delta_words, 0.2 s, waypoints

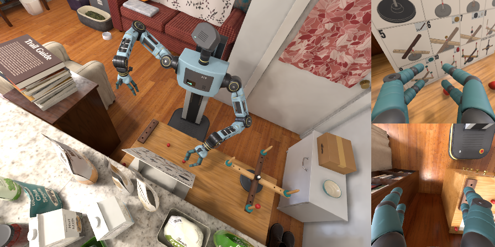R -292 900 814, 0 100 0, 94 0 -35, 112, tips 19 -66 131, 19 66 131, -19 66 131, -19 -66 131. L 149 1036 364, -66 56 -50, -61 0 79, 34, tips 19 25 131, 19 -25 131, -19 -25 131, -19 25 131. Base. Camera 1831, 10 84 53, 99 -12 0

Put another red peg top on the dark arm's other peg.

R right 0 L left 17 down 20 away 33 cw 5 open 1i500499500m500500500r500500500
